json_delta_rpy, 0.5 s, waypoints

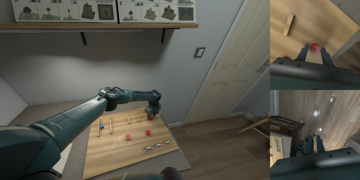R 286 -467 281, 0 -1 -100, -50 -86 1, 12. L 570 57 25, 0 0 -100, 79 -61 0, 44. Base. Camera 112 29 590, 77 27 -58, 33 -94 0

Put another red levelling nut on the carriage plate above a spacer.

{"right": {"position": {"x": -0.8, "y": 0.5, "z": 0.7}, "rotation": {"roll": -0.2, "pitch": -0.3, "yaw": 0.6}}, "left": {"position": {"x": 0.1, "y": 0.8, "z": -0.2}, "rotation": {"roll": 0.0, "pitch": -0.1, "yaw": 0.0}, "grip": 0.22}, "base": {"forward": -0.1, "left": 0.0, "turn_left": 0.0}}
